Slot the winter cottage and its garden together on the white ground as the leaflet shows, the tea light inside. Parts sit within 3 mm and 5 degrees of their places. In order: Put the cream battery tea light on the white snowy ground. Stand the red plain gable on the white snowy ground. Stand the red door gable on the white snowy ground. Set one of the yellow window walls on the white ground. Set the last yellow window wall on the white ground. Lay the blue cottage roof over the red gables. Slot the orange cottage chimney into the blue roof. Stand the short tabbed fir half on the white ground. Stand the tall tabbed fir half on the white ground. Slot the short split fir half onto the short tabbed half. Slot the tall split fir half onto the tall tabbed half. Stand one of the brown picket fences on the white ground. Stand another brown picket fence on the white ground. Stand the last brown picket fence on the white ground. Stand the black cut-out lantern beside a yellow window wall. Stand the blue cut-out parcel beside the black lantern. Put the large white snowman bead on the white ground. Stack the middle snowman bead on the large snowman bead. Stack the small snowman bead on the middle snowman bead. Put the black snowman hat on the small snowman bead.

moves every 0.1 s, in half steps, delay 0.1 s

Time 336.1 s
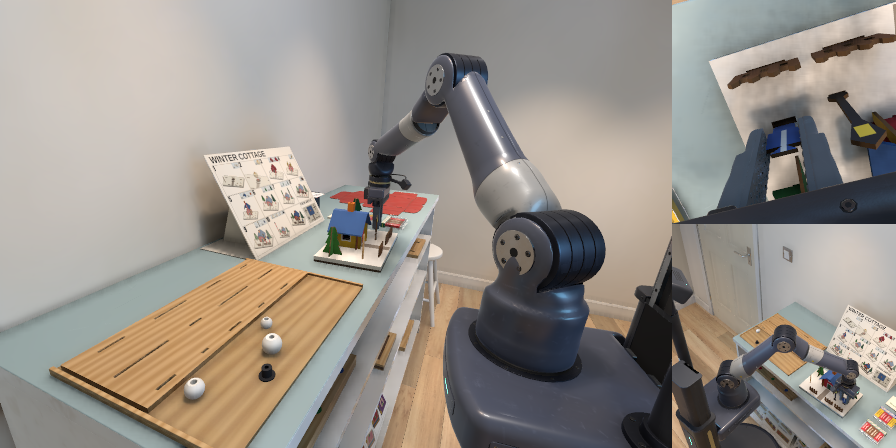C518 R534583493500600499467499405025e557483423

R502512499
R502512499
R502514499
R499514498
R500508497
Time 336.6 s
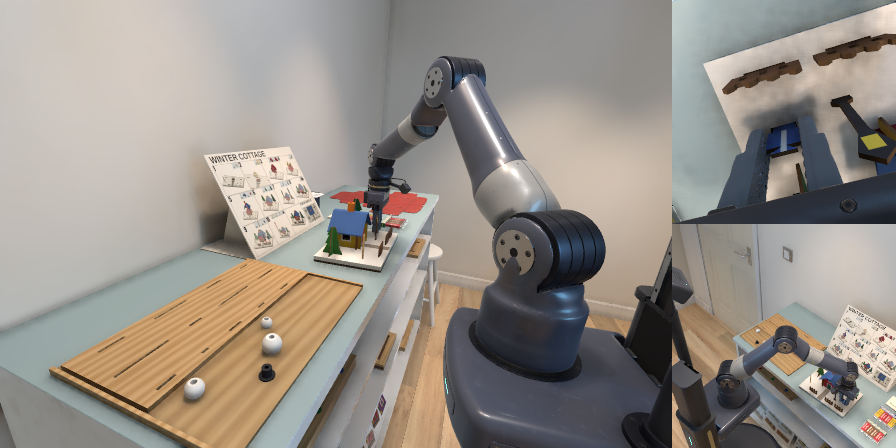C518 R534587493500600499467499405025e556484424

hold
hold
R502500499498500501510
hold
hold
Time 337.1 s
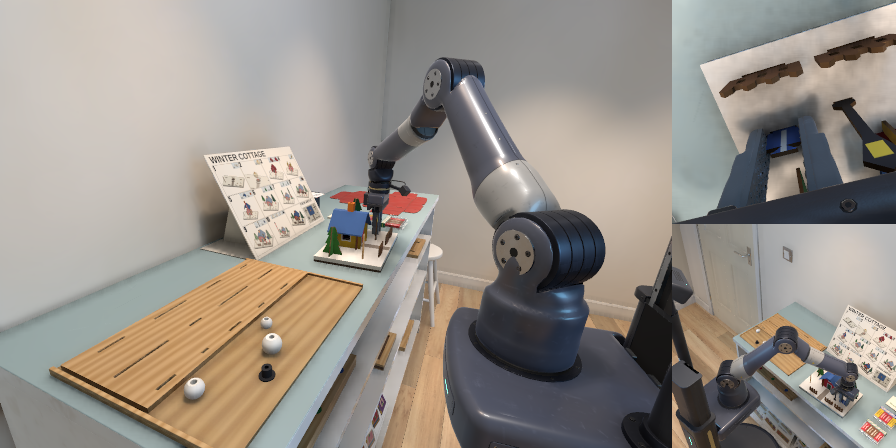C518 R534588493500600499467499405028e556485424

R499498498
R499486498
R500466497
R502446499
R502432499
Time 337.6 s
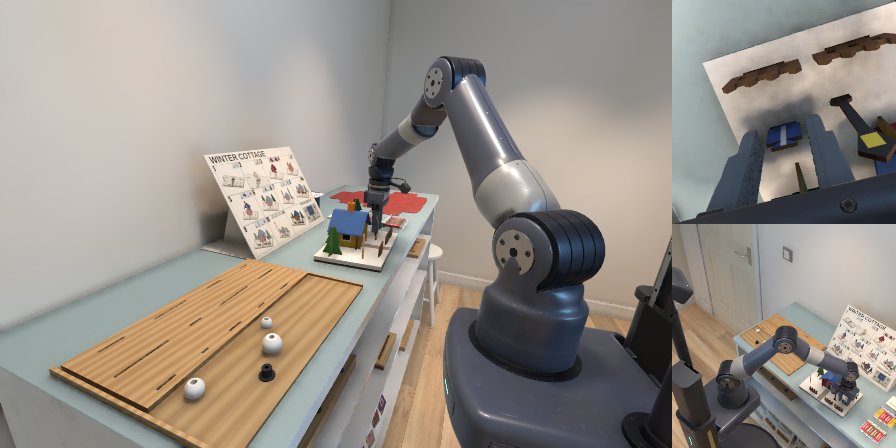C518 R534585492500600499467499405035e556483423

R498418494
R496410485500498500500
R487414464500492500500
R475430436500486500500
R466450415500482500514
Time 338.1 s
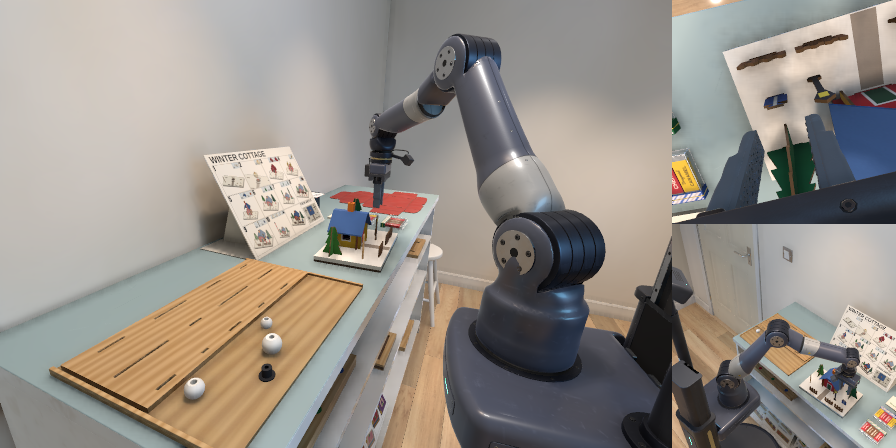C518 R533563489500600499470499405035e558475414

R460468404500480500500
R461482401500478500500
R459490400500478500500
R459496400500478500500
R461502401500478500500
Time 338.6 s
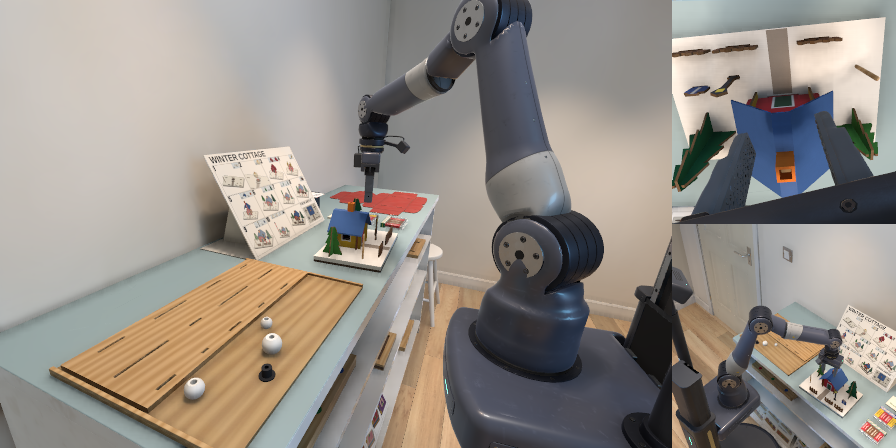C518 R523555467500600500487500401049e559464395

R459504400498478501500
R461506401498478501500
R459510400498478501500
R459512400498478501500
R461514401498480501500
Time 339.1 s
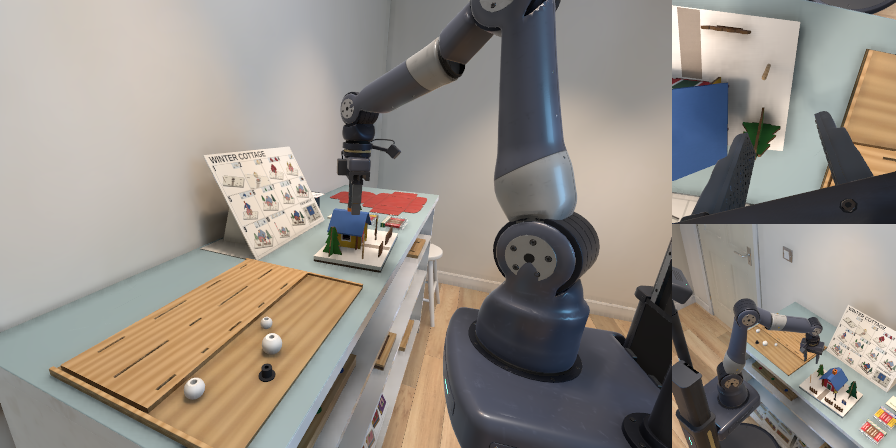C518 R510557437500600500510500400049e560459380

R461516401500480500500
R461518401500478500500
R459520402498478501500
R459520402498478501500
R459522402497478500500
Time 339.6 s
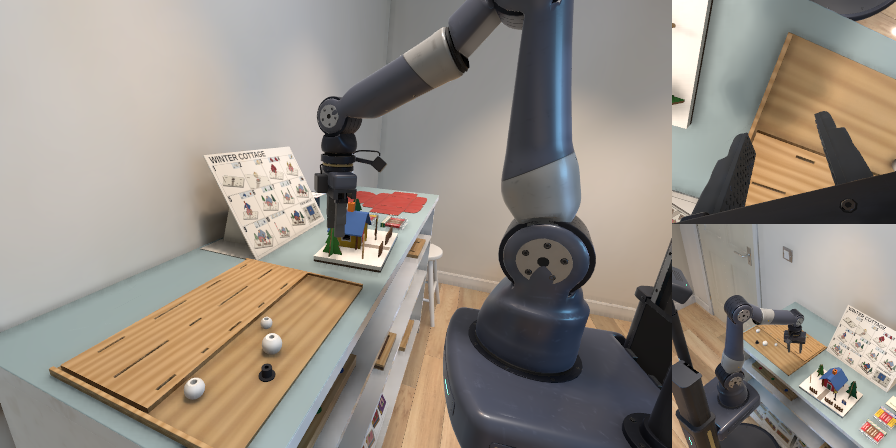C518 R499561410500600501530501404049e560458372

R462524403497480500500
R460526404498480501500
R459528402498478501500
R462530406498478501500
R463530407498480501500
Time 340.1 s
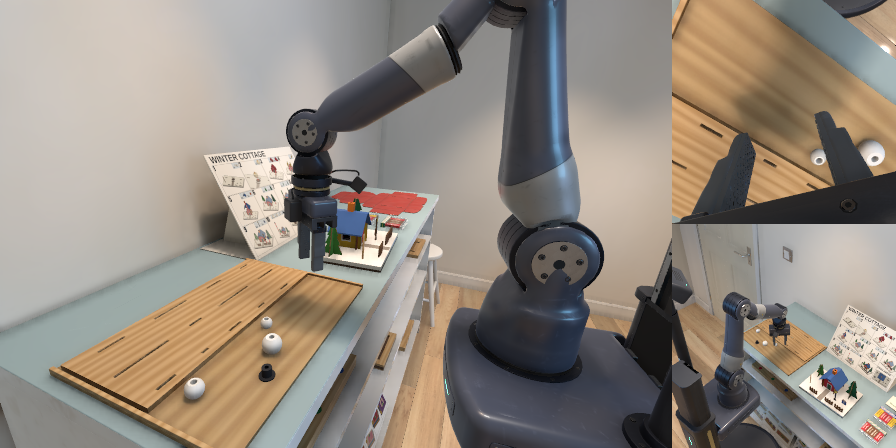C518 R488568384500600500548500412049e553459367

R464532412499482498500
R465534420499482498500
R472532435498486501500
R479530450498490501500
R485528468498492501500
